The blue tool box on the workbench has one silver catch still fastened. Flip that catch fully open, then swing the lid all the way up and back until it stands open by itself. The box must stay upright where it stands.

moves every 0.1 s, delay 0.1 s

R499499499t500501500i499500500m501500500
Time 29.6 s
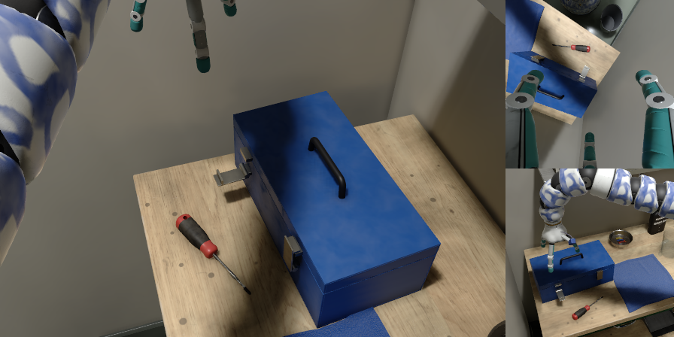C547 R477614422500600500471500596142t500418647i571541647m429541647e466540357

R503504499502499503500t500512500i490494500m510494500e509501497
R511513499504498507500e522502492
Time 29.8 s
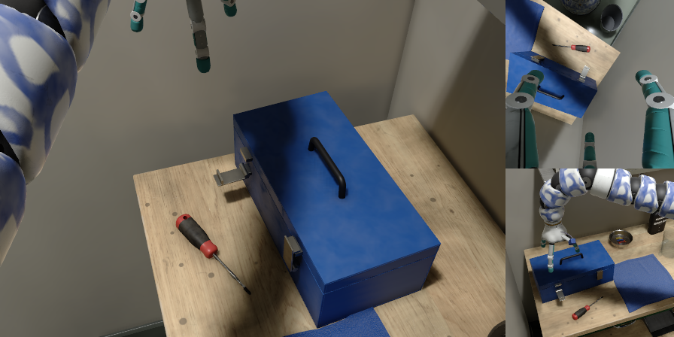C547 R477614422499600500471500596141t500422647i568539647m432539647e467540357

R520522498508497511500t500510499i491495499m509495499
R527529497511496513500t500507499i491495499m509495499e547521475
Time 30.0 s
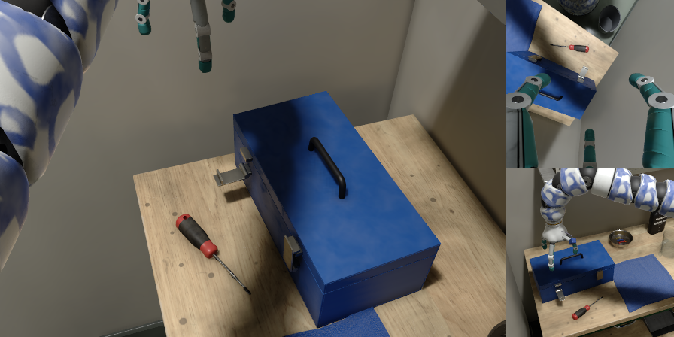C547 R478616422496600502470497595125t500429647i561535647m439535647e469540356

R530532495513496514500t500506500i490495500m510495500
R532536493515496512500t500505500i490494500m510494500
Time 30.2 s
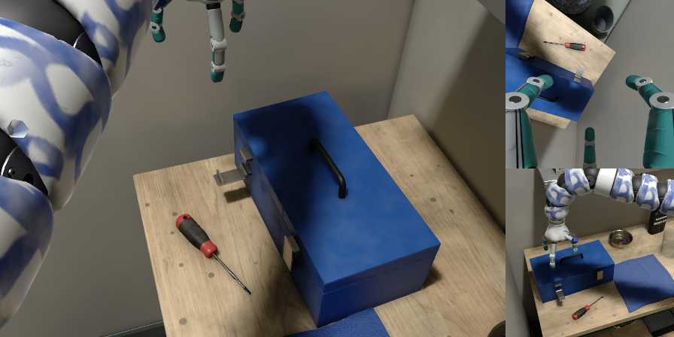C547 R483621422489599507468490594115t500433646i556533646m444533646e475543353

R532539491517495508500t500506500i489494500m511494500e543557457
R534540489518495504500t500507500i490494500m510494500e536562454
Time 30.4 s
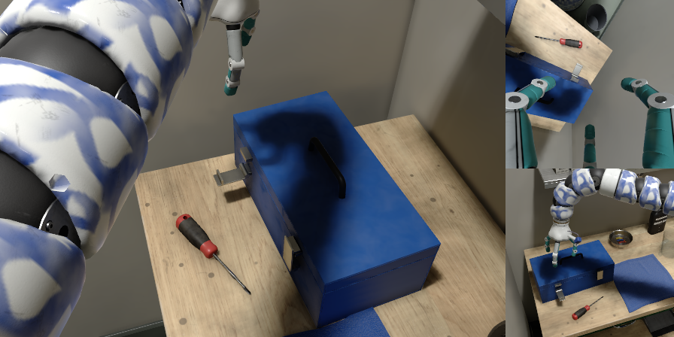C547 R487627422482597514467481592104t500437647i550529647m450529647e482549349

R533539487518495499500t500508500i490494500m510494500e526555452
R531537485517495495500t500508500i490494500m510494500e517547452
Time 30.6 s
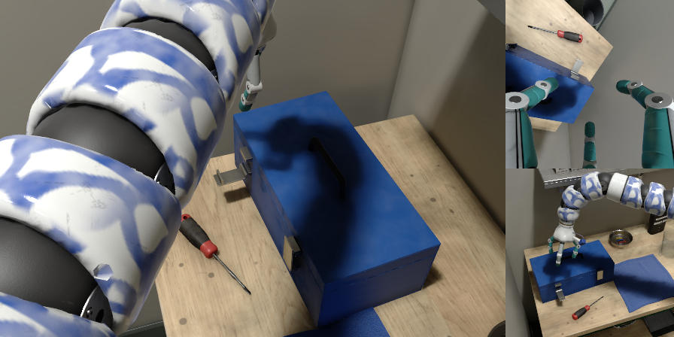C547 R493633420480595523465471589091t500441647i544526647m456526647e488558342

R527537482514495491500t500509500i490494500m510494500e509537455
R525534480512495487500t500509500i490494500m510494500e502530457
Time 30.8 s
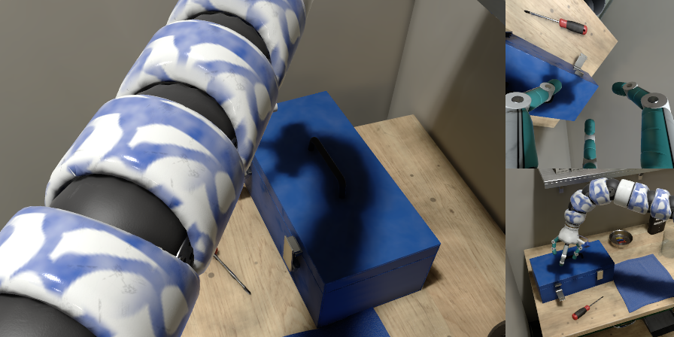C547 R498639418482594530462465586079t500446646i538522647m462522647e492566335

R522533477508495484500t500510500i490494500m510494500e494527462
R518529479507495483500t500512500i490494500m510494500e487529466
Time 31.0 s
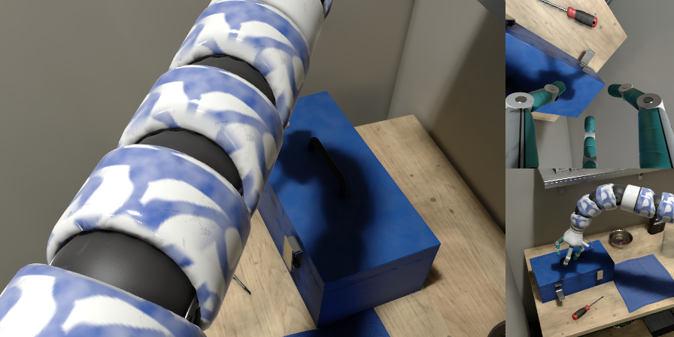C547 R502644415487593536457463582066t500452647i533519647m467519647e492571328

R509516489505495486500t500512500i489494500m511494500e479530479
R503505498504496490500t500512500i489494500m511494500e476530492
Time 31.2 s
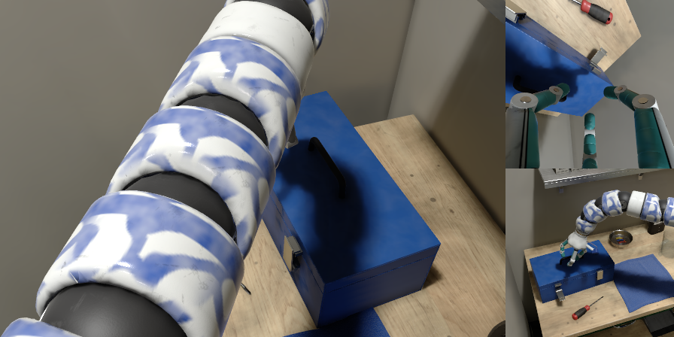C547 R505649412495592538452464580052t500459647i527515647m473515647e491575323

R499500501502497493500t500512500i489494500m511494500e473530502
R502502497501499495500t500512500i495497500m505497500e472531503
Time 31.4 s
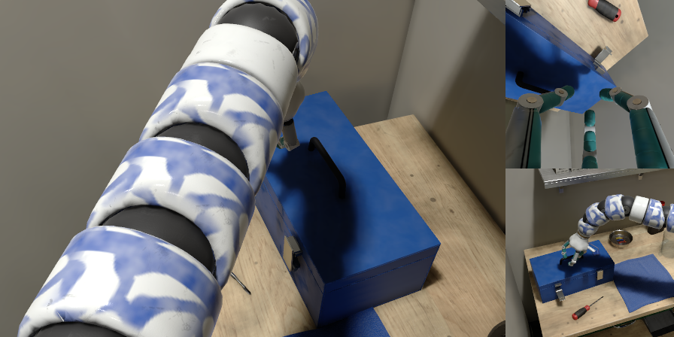C547 R505650412498592540448465578037t500467647i520512647m480512647e487580320

R505507490499501497500t500512500i495497500m505497500e471532503
R505510485498502498500t500512500e474528502
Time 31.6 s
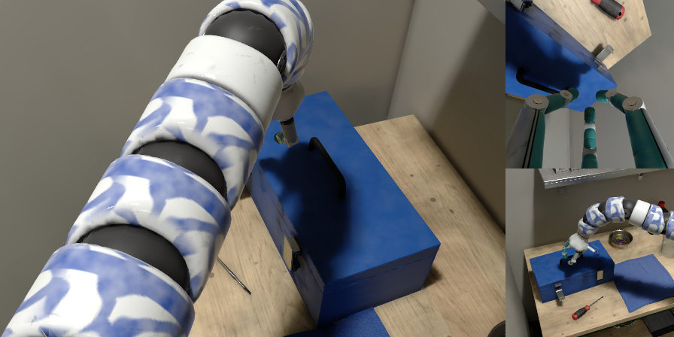C547 R506650411501591541446466577025t500476647i516510647m484510647e481587321

R504509487498502497500t500505497i490494495m510494495e478520502
R502506491t500504500i499499500m501499500e483513501
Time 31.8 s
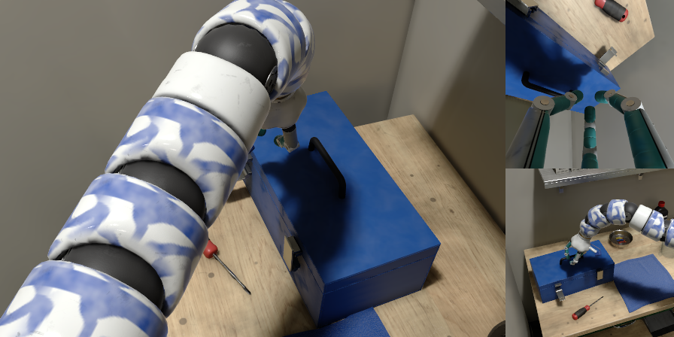C547 R507651410501592540447467578018t500482647i514508647m486509647e479589321

R500506493499500497500t500506498i491495496m509495496e485511502
R500504495499499497500t500513495i486492492m514492492e486509501
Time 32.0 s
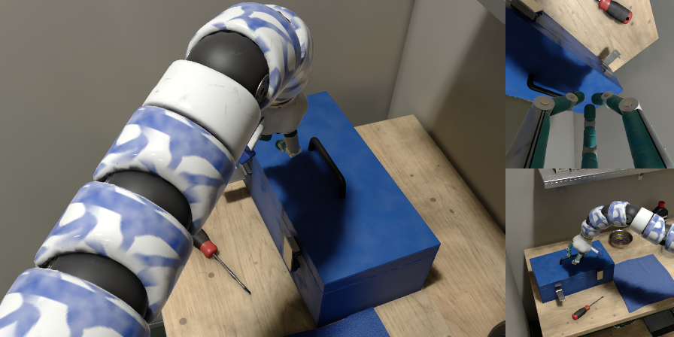C547 R508653408503592539447469578011t500484646i511506645m489506645e475592321

R501503495499499496500t500501500i499500500m501500500e487507501
R501502495500499496500t500496503i507504504m493504504e488507501
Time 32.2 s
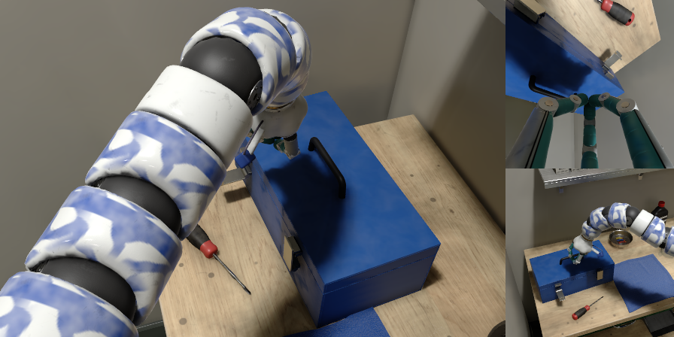C547 R508653407504592539446469578000t500490643i506502643m494502643e473593321

R501503495500500496500i507505504m493505504e488507502
R500503496500499497500m495503502e487508502
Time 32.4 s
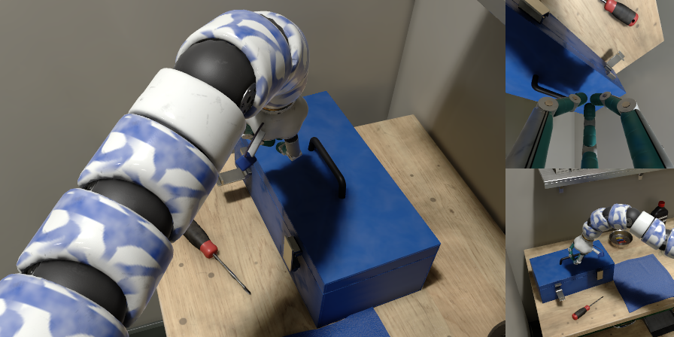C547 R508654406506592539445471578009t500486646i510506646m490506646e472594322

R500503496499500497500e487507503
R501503495499499497500i501501500e487508503
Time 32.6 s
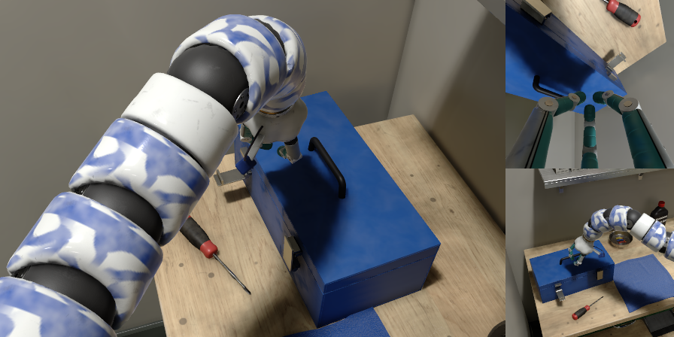C547 R508654406507592539444471578014t500484647i513507647m487507647e469595322

R501503495499500496500e487506502
R501503494e487507501
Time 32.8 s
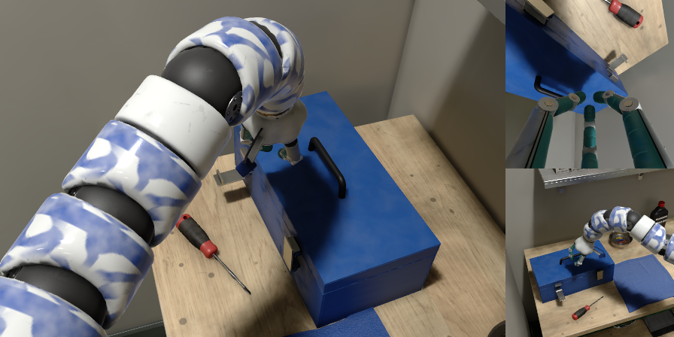C547 R509655405509592538443473578015t500484647i513508647m487507647e467596322

R499503495500499497500
R499503495500499497500
